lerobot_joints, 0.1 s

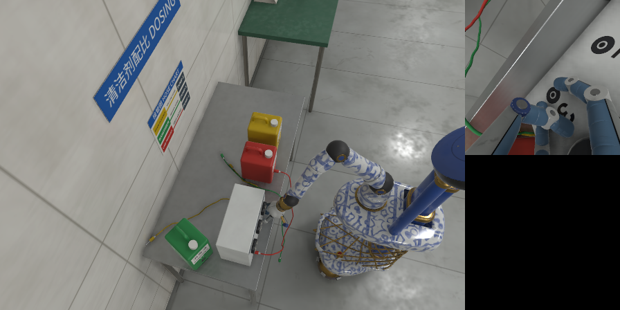R joints -4 40 27 111 103 -21 -99, 554 213 859, 42 10 -90, 88 18 43, 38, tips 0 29 102, 23 13 147, -23 12 147. Torso joints 536. Base. Camera 420 863 2559, 21 -48 -85, -95 -29 -8
{"j1.pos": -4.2, "j2.pos": 40.3, "j3.pos": 26.8, "j4.pos": 111.4, "j5.pos": 102.9, "j6.pos": -20.6, "j7.pos": -99.0, "grip.pos": 27, "thumb_x.pos": 0.0, "thumb_y.pos": 28.8, "thumb_z.pos": 102.2, "index_x.pos": 23.0, "index_y.pos": 13.0, "index_z.pos": 146.9, "middle_x.pos": -22.6, "middle_y.pos": 12.0, "middle_z.pos": 146.9, "t1.pos": 535.6, "forward.pos": 0.0, "left.pos": 0.0, "turn_left.pos": 0.0}

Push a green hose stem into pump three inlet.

{"j1.pos": -3.8, "j2.pos": 40.6, "j3.pos": 27.3, "j4.pos": 110.8, "j5.pos": 103.5, "j6.pos": -21.0, "j7.pos": -101.0, "grip.pos": 32, "thumb_x.pos": 0.0, "thumb_y.pos": 28.8, "thumb_z.pos": 102.3, "index_x.pos": 23.4, "index_y.pos": 12.6, "index_z.pos": 147.5, "middle_x.pos": -21.6, "middle_y.pos": 28.0, "middle_z.pos": 143.9, "t1.pos": 535.8, "forward.pos": 0.0, "left.pos": 0.0, "turn_left.pos": 0.0}
